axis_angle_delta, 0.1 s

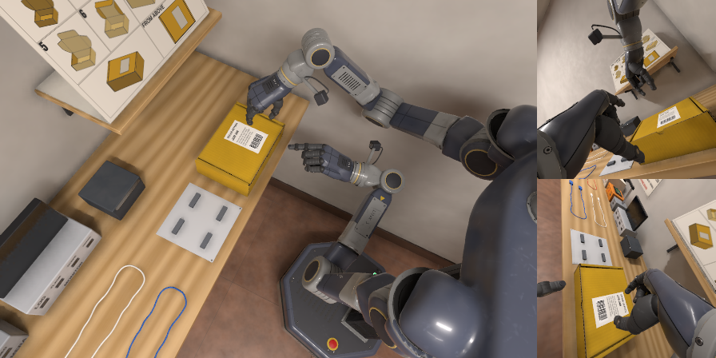R 573 -31 194, 7 -2 -100, 46 89 2, 30, tips 15 15 125, 15 78 125, 6 43 74, -10 40 66, -21 39 59. L 425 -29 156, 75 31 -59, -53 -27 -81, 66, tips 15 8 124, 15 -102 125, 7 -43 74, -10 -40 66, -21 -39 59. Base. Camera 295 410 889, 19 -40 -90, -78 -62 11

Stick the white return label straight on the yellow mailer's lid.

right position: 0.1 0.0 2.0; rotation: -0.23 -0.97 0.07 0.5; gripper: 5.1; thumb: 0.0 -1.6 0.0; index: 0.0 1.7 0.0; ring: 0.0 0.0 0.0; little: 0.0 0.0 0.0
left position: 0.1 0.0 0.0; rotation: 0.33 -0.33 0.88 0.1; gripper: 7.1; thumb: 0.0 0.4 -0.2; index: 0.0 -0.4 -0.1; middle: 0.0 0.0 0.0; ring: 0.0 0.0 -0.1; little: 0.0 0.0 0.0
base: 0.0 0.0 0.0
